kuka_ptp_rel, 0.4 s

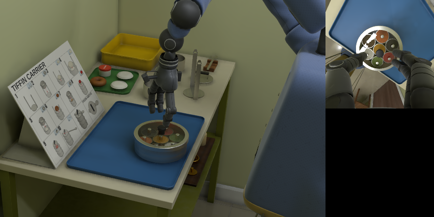R joints 129 18 -110 131 -61 20 -119, 523 31 144, 5 2 -100, 78 -63 3, 68, tips 0 -46 177, 15 44 178, -15 45 178. Torso joints 555. Camera -229 1413 1011, 42 -77 -47, -86 -50 6

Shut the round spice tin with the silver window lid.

PTP_REL {A1 3.00, A2 3.36, A3 2.71, A4 5.65, A5 0.89, A6 -11.62, A7 3.90}
GRIP(89.8)
SET_thumb({thumb_x 0.0, thumb_y -2.2, thumb_z -0.3})
SET_index({index_x 0.0, index_y 2.5, index_z -0.3})
SET_middle({middle_x 0.0, middle_y 1.7, middle_z 0.1})
